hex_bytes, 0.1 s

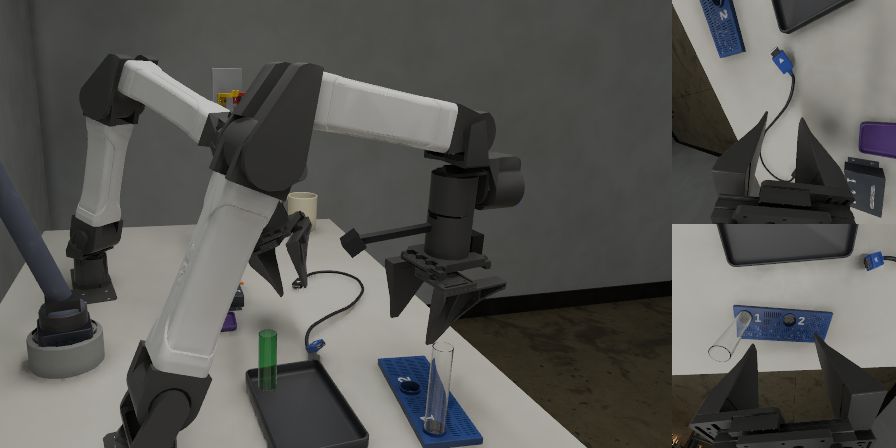R 112 312 656, 0 100 3, -48 -3 88, 75. L -57 336 824, 47 88 -2, -87 46 17, 41. Camera 432, 1 27 96, 100 -4 0

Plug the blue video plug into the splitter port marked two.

8008008008008008000008B880389F84B83974A740
